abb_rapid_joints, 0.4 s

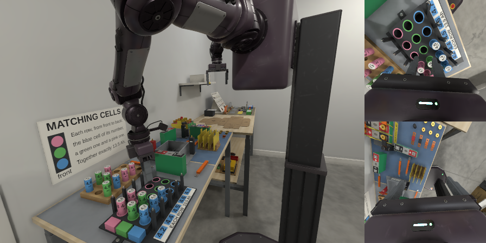R joints 161 61 -146 123 -84 29 -168, 380 -320 404, 0 0 -100, -82 -57 0, 110. L joints 74 87 -105 113 -62 -8 -2, 311 386 119, -5 -7 -100, -90 43 1, 35. Torso joints 855. Base. Camera -94 710 407, 59 -78 -22, -80 -59 -5
T_ROB_R: MoveAbsJ [160.6,61.2,-146.2,122.7,-84.2,28.8,-167.6], vmax, fine, tool0;
T_ROB_R: g_MoveTo 110.0;
T_ROB_L: MoveAbsJ [73.8,87.0,-105.4,113.4,-61.7,-8.1,-2.0], vmax, fine, tool0;
T_ROB_L: g_MoveTo 34.8;
Set_torso [855.1];
Set_base [0.0,0.0,0.0];

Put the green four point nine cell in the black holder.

T_ROB_R: MoveAbsJ [160.6,61.4,-146.2,122.9,-84.2,28.7,-167.6], vmax, fine, tool0;
T_ROB_L: MoveAbsJ [80.5,76.8,-108.4,97.1,-62.7,-3.5,37.8], vmax, fine, tool0;
Set_base [0.1,-0.1,0.0];
